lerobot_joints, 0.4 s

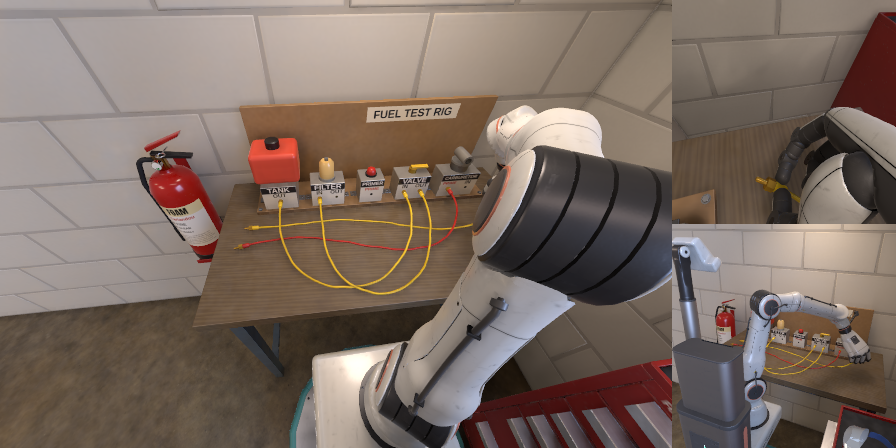R joints 38 6 103 -47 64 95, 489 -427 930, 45 -6 -89, -58 -78 -24, 0, tips 25 52 155, 32 77 157, 9 62 95, -14 59 85, -31 58 77. Torso joints 341. Base. Camera 20 144 1408, 68 -9 -73, -14 -99 0
{"j1.pos": 38.1, "j2.pos": 5.8, "j3.pos": 102.6, "j4.pos": -46.6, "j5.pos": 63.6, "j6.pos": 95.3, "grip.pos": 0, "thumb_x.pos": 24.8, "thumb_y.pos": 52.0, "thumb_z.pos": 154.9, "index_x.pos": 31.6, "index_y.pos": 77.5, "index_z.pos": 157.2, "middle_x.pos": 9.3, "middle_y.pos": 62.3, "middle_z.pos": 95.4, "ring_x.pos": -14.3, "ring_y.pos": 58.7, "ring_z.pos": 84.9, "little_x.pos": -30.6, "little_y.pos": 57.6, "little_z.pos": 76.8, "t1.pos": 341.3, "forward.pos": 0.0, "left.pos": 0.0, "turn_left.pos": 0.0}

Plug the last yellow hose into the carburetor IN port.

{"j1.pos": 39.8, "j2.pos": 2.0, "j3.pos": 108.4, "j4.pos": -34.3, "j5.pos": 49.6, "j6.pos": 74.5, "grip.pos": 0, "thumb_x.pos": 27.2, "thumb_y.pos": 70.6, "thumb_z.pos": 144.9, "index_x.pos": 29.8, "index_y.pos": 60.1, "index_z.pos": 146.2, "middle_x.pos": 9.3, "middle_y.pos": 62.3, "middle_z.pos": 94.9, "ring_x.pos": -14.3, "ring_y.pos": 59.7, "ring_z.pos": 83.8, "little_x.pos": -30.1, "little_y.pos": 57.6, "little_z.pos": 75.9, "t1.pos": 341.3, "forward.pos": 0.0, "left.pos": 0.0, "turn_left.pos": 0.0}
